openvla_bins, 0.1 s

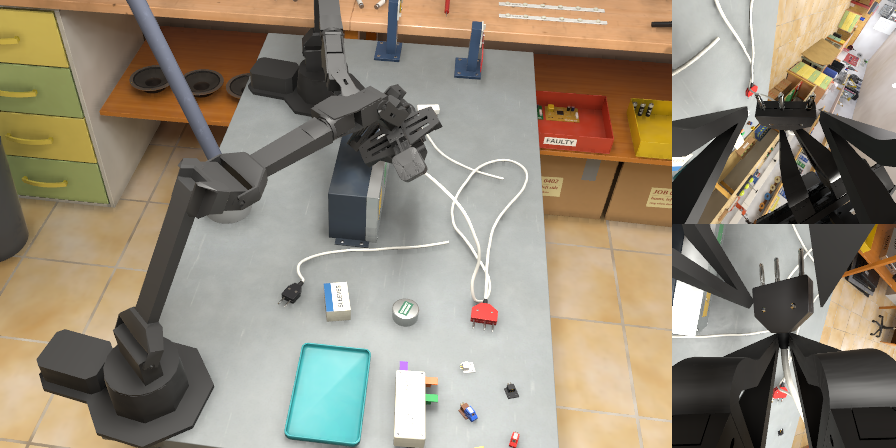R 154 -116 1413, 45 43 79, 85 -47 -23, 8. L 141 -142 1444, 69 70 -18, 52 -66 -54, 66. Camera 1107, -1 -72 -69

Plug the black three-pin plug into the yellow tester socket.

129 128 129 128 126 124 14 119 117 128 126 128 127 252
